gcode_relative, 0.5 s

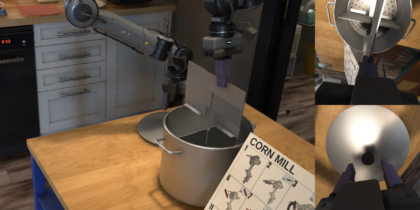R 211 52 91, 0 0 -100, -96 -30 0, 62. L 509 -108 345, 23 -5 -97, 20 98 0, 1. Base. Camera 1124 -1005 805, -61 65 -45, 70 71 6

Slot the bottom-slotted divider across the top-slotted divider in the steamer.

T1 G91 G1 X0.3 Y0.3 Z-44.3
T2 G91 G1 X-0.1 Y-0.1 Z-51.1 A0.0 B0.0 C0.0 S0.5
